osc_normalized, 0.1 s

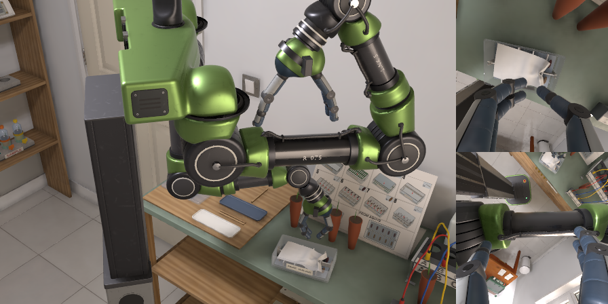R 244 -237 1645, 0 0 -100, 100 0 0, 126, tips 0 -75 146, 12 74 147, -12 74 147. L 472 127 992, 0 0 -100, 88 -48 0, 15, tips 0 16 145, 12 -17 147, -12 -16 147. Base. Camera -68 -1083 2128, 17 83 -54, 98 -21 0

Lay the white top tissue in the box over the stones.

[0.000, 0.000, 0.000, 0.000, 0.000, 0.000, -1.00, 0.000, 0.000, 0.000, 0.000, 0.000, 0.000, 0.000, 0.000, 0.000, 0.042, -0.035, -0.045, 0.000, 0.000, 0.000, 0.76, 0.000, 0.000, 0.000, 0.000, 0.000, 0.000, 0.000, 0.000, 0.000, 0.000, 0.000, 0.000]
